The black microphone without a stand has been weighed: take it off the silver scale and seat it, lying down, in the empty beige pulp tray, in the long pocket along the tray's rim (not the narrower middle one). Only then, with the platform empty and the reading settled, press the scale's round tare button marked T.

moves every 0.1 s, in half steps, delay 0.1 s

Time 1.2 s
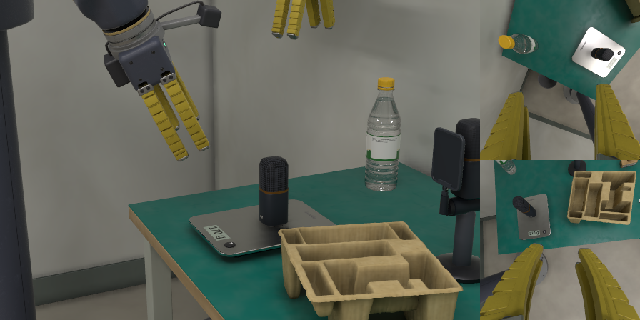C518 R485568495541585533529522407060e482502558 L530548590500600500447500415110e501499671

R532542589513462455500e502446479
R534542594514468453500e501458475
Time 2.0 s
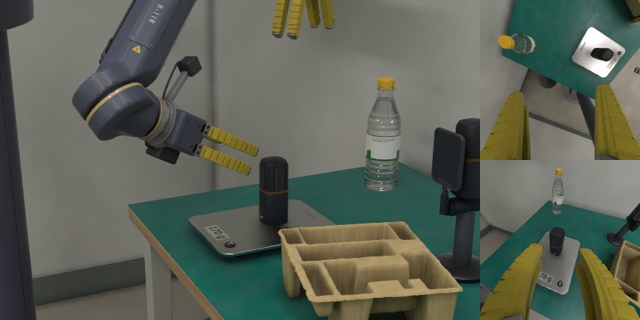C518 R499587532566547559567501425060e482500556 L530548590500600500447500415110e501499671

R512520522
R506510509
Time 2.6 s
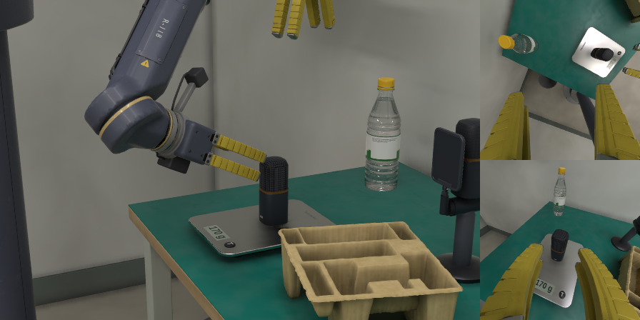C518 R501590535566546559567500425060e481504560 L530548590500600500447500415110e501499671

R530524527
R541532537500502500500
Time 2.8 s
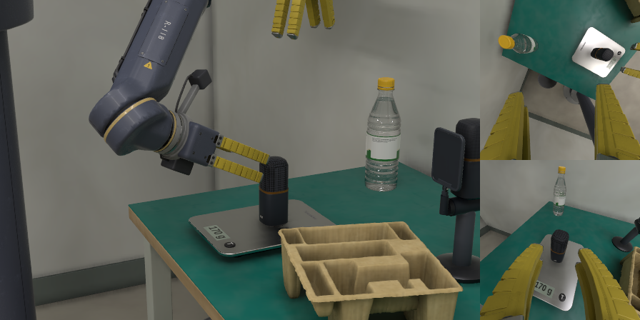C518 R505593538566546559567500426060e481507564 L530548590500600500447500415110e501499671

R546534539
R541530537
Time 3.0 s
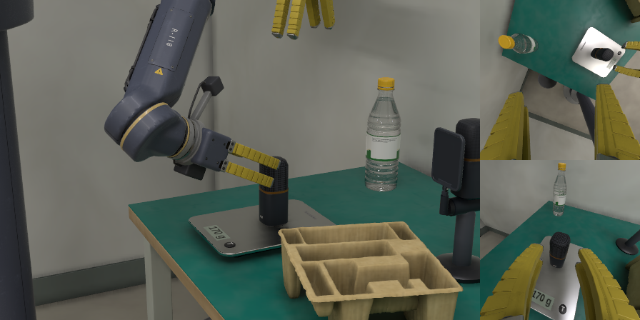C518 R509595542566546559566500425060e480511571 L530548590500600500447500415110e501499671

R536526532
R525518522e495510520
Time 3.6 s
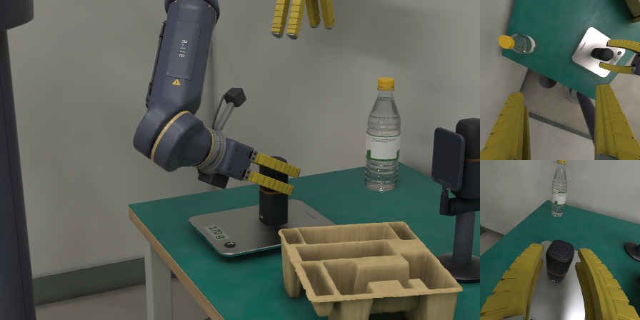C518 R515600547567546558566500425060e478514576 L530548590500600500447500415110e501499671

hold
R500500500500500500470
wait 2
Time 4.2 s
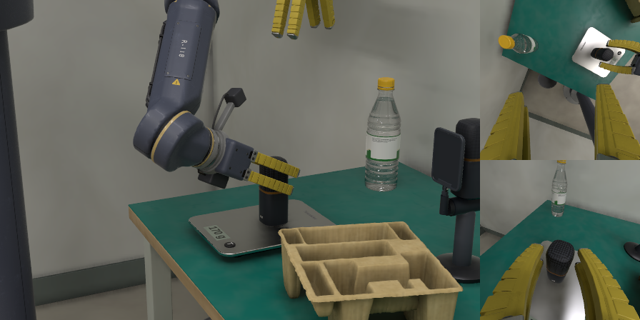C518 R515600547567546559566500425049e478514576 L530548590500600500447500415110e501499671

hold
hold
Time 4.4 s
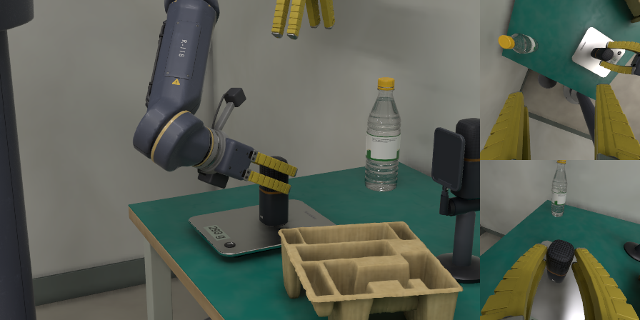C518 R515600547567546559566500425046e478514576 L530548590500600500447500415110e501499671

hold
hold
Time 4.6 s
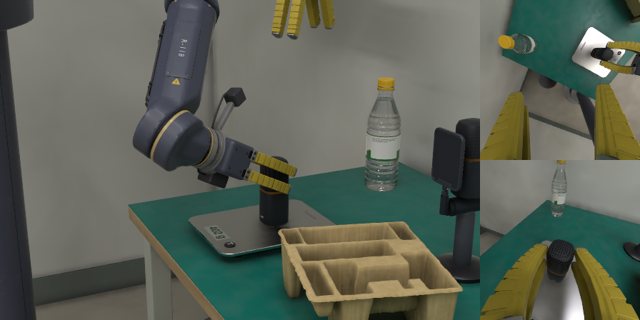C518 R515600547567546558566500425045e478514576 L530548590500600500447500415110e501499671

hold
R503478497502500501500
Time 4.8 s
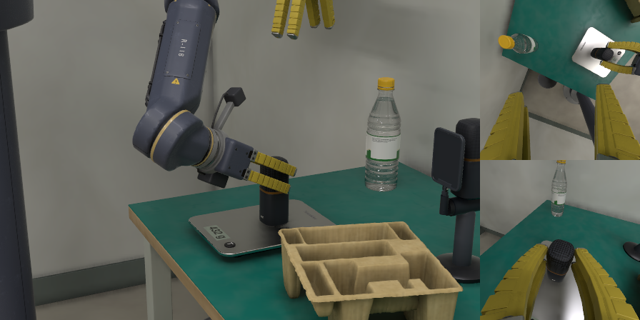C518 R515600547567547558566500425045e478514576 L530548590500600500447500415110e501499671

R507454488505498505500
R515442473512496522500
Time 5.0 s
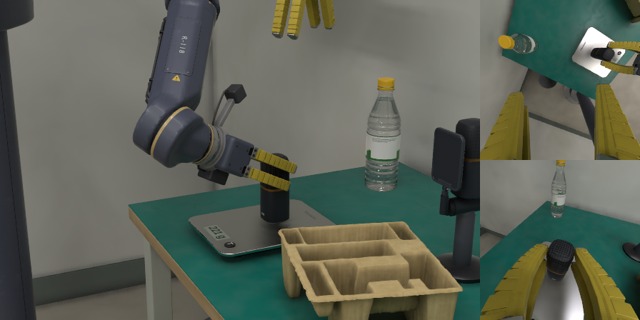C518 R516594545565547560566504425044e479511576 L530548590500600500447500415110e501499671

R519444462519492538500
R521454457521490546500
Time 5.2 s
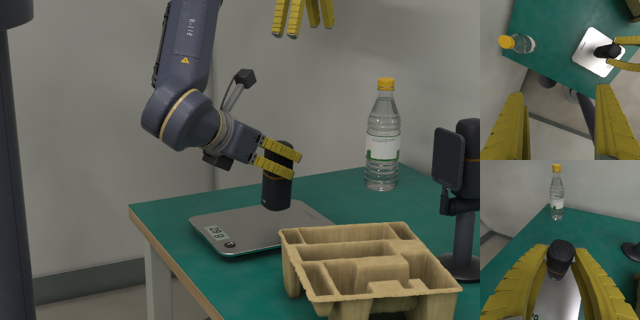C518 R518589542558551564567516427044e480506572 L530548590500600500447500415110e501499671

R523462454519488549500
R526468450514488552500
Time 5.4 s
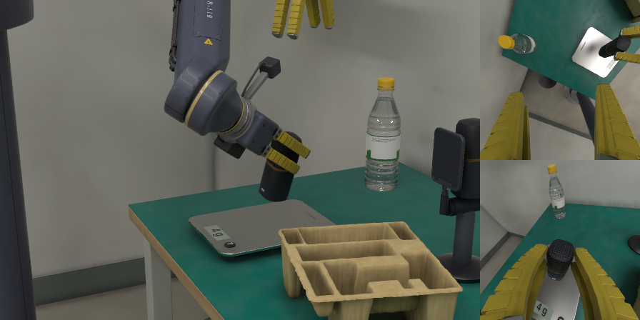C518 R520585538545555570565533432044e481503565 L530548590500600500447500415110e501499671

R530470442506488552500
R534472435495490551500
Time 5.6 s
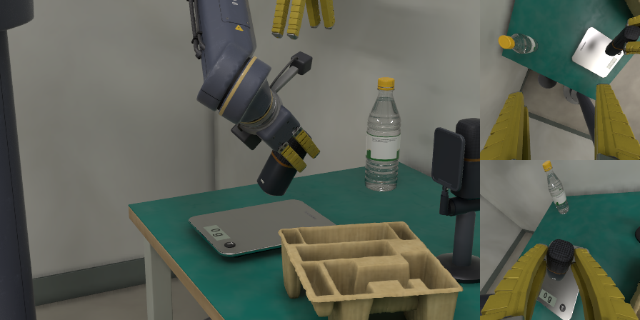C518 R524581530526563574559550437044e482502558 L530548590500600500447500415110e501499671

R538476427484494548500
R540482427470500541500
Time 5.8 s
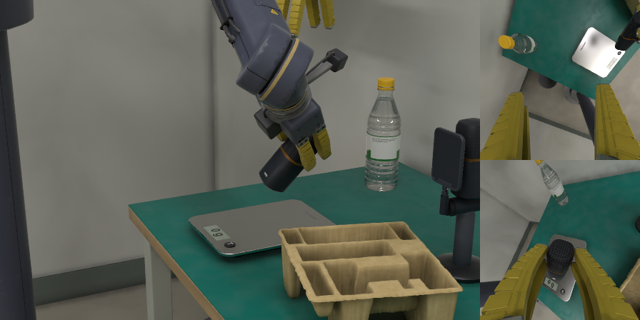C518 R528579522512572569551555434044e482504552 L530548590500600500447500415110e501499671

R539486431459506534500
R537492438453512525500
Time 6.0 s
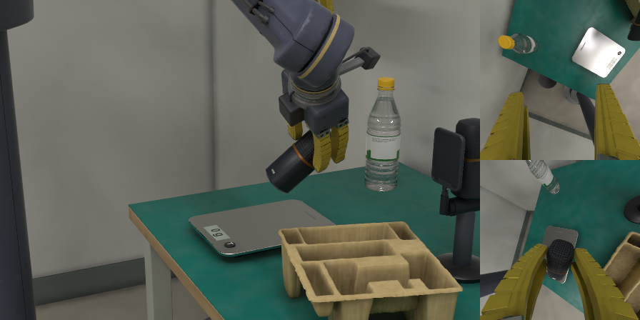C518 R531578516505580559545551427043e481506549 L530548590500600500447500415110e501499671

R536496443451518519500e498518509
R535500447452520515500e498518515
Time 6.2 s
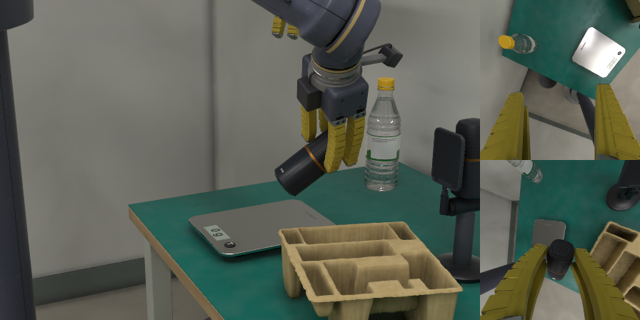C518 R535578510501590544537541416043e481508549 L530548590500600500447500415110e501499671

R536504449451522511500e497522513
R534512451456520508500
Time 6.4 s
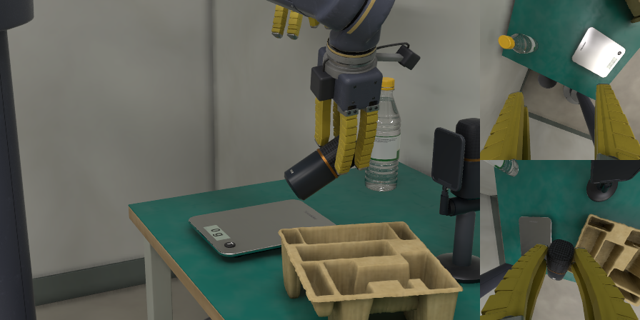C518 R539578504499596528528527408043e481510550 L530548590500600500447500415110e501499671

R535518453468518505500
R525524464482512501500
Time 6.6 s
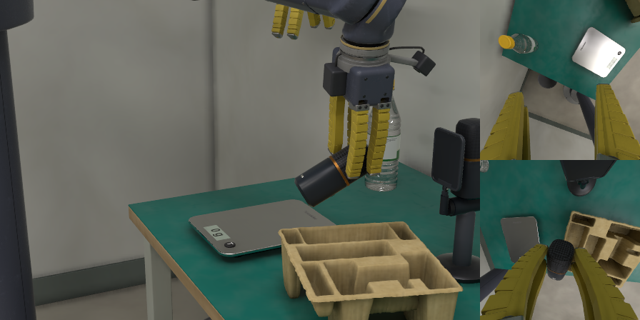C518 R542580499498599515522515404043e480513548 L530548590500600500447500415110e501499671

R515526479
R509518494
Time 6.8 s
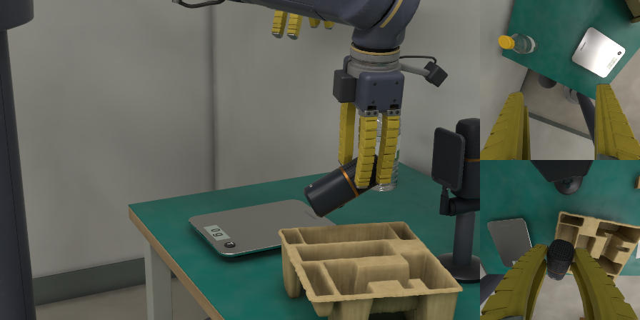C518 R544583497498599512520512403043e480515545 L530548590500600500447500415110e501499671

R503508497
R501500498500500500500
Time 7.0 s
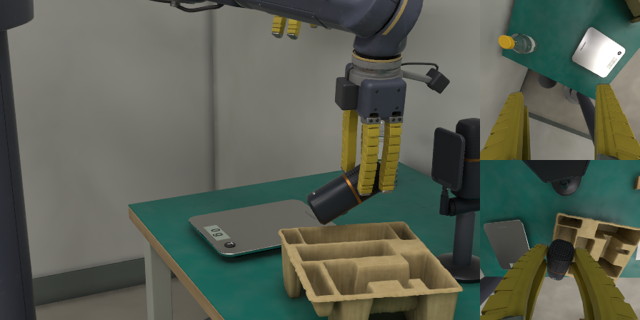C518 R545584496499599512520512403043e480516544 L530548590500600500447500415110e501499671

R500498500
hold
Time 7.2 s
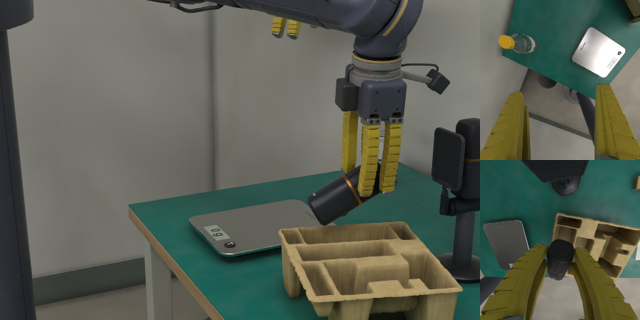C518 R545584496498599512520512403043e480516544 L530548590500600500447500415110e501499671

hold
R498514501497500503500
R496530501493500506500
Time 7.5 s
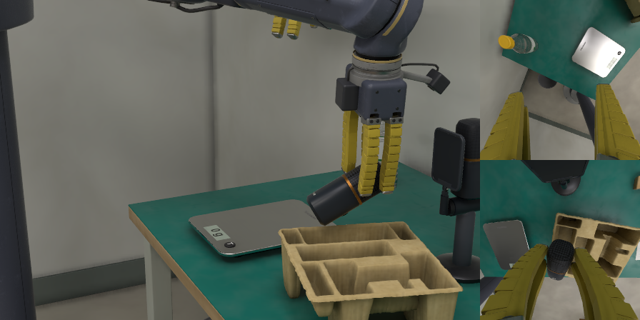C518 R545584496498599512520512403043e479516544 L530548590500600500447500415110e501499671

R496542499491500506500
R498546499493500504500
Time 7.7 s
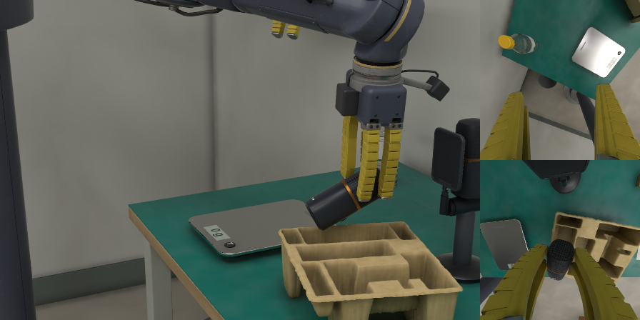C518 R544588496496599509519510402043e479519543 L530548590500600500447500415110e501499671

R500546500494500502500
R500540500
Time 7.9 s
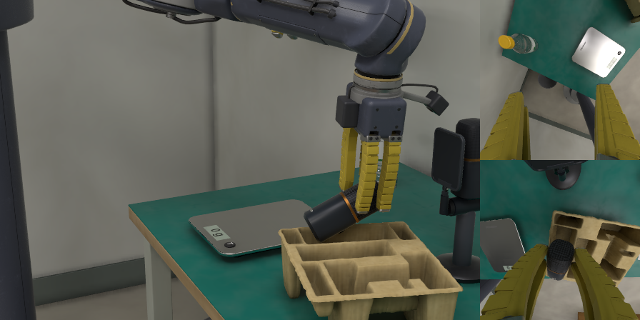C518 R544594496494600506519507402043e478522542 L530548590500600500447500415110e501499671

R500532500
R500524500
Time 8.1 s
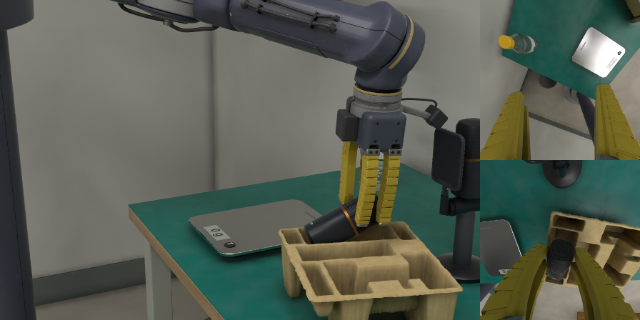C518 R544597496494600506519507402043e477524541 L530548590500600500447500415110e501499671

R500518500
R500514500
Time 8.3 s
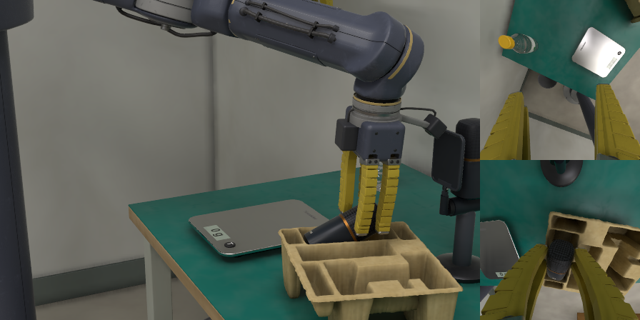C518 R544600496495600506519507402043e477525540 L530548590500600500447500415110e501499671

hold
hold
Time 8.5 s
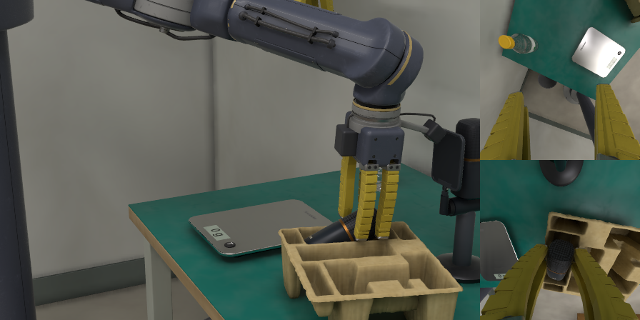C518 R544601496495600506519507402043e477525540 L530548590500600500447500415110e501499671

hold
R500500500500500500516
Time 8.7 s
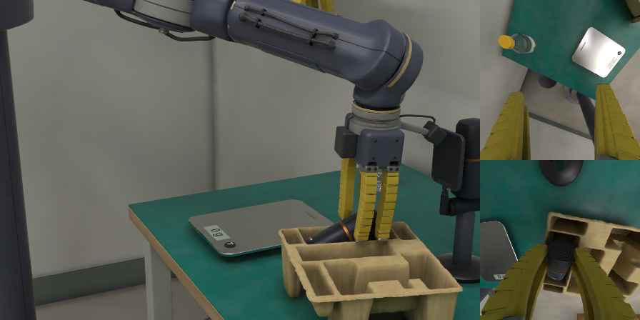C518 R544601496495600506519507402043e477525540 L530548590500600500447500415110e501499671

hold
hold
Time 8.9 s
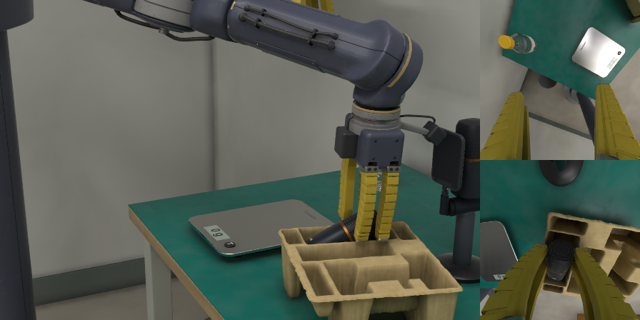C518 R544601496495600506519507402049e477525540 L530548590500600500447500415110e501499671

hold
hold
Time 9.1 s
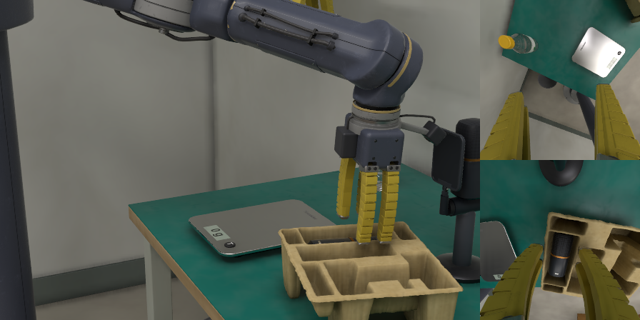C518 R544601496495600506519507402061e477525540 L530548590500600500447500415110e501499671

hold
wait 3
R491470506
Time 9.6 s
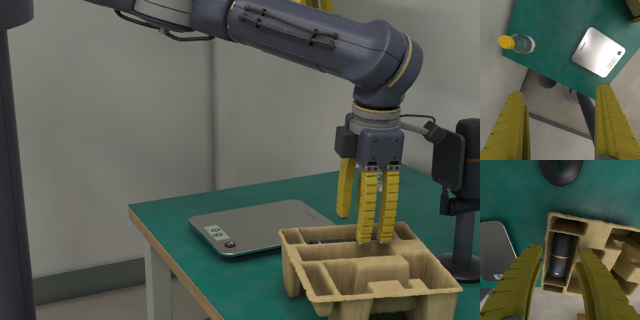C518 R544601496495600506519507402061e477525540 L530548590500600500447500415110e501499671

R481442515502496499500
R469432529508480498500
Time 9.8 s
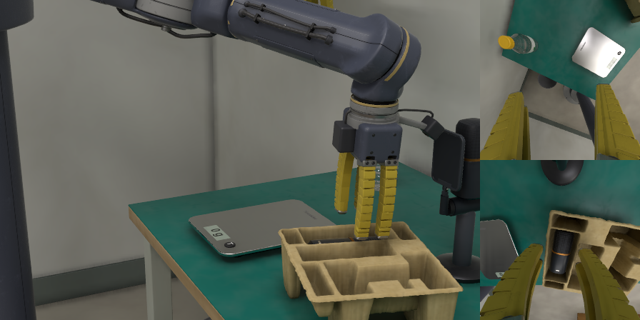C518 R542595498495600506520507402061e478523547 L530548590500600500447500415110e501499671

R458446536514464496500
R458462536518452497500
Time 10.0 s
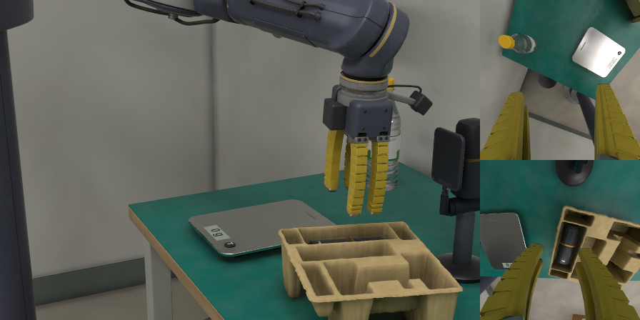C518 R537588502496599512537512408061e479520555 L530548590500600500447500415110e501499671

R461476533520446497500
R464486528520444497500e506462515
